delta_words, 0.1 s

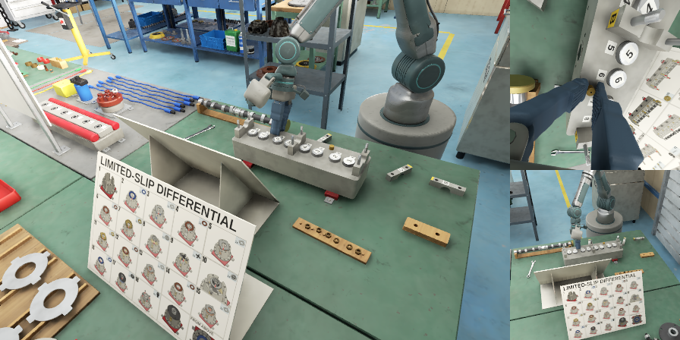R 34 534 835, -18 95 -27, -52 -32 -79, 13. Base. Camera 633, -4 64 77, 100 7 0

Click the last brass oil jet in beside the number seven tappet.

R right 1 up 3 close 4 B500500500
